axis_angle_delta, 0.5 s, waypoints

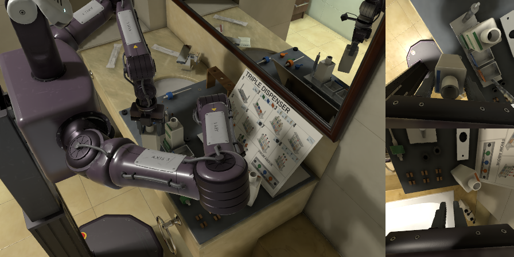R 440 -272 229, 24 -20 -95, 97 2 24, 14. L 306 49 198, 0 0 -100, 81 -58 0, 55. Base. Camera 31 -716 1080, 35 58 -73, 87 -50 1

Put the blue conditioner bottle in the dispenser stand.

right position: 0.0 0.0 0.0
left position: 6.7 -4.7 1.5; rotation: -0.01 0.00 1.00 35.4; gripper: 4.5
base: 0.0 0.0 0.0
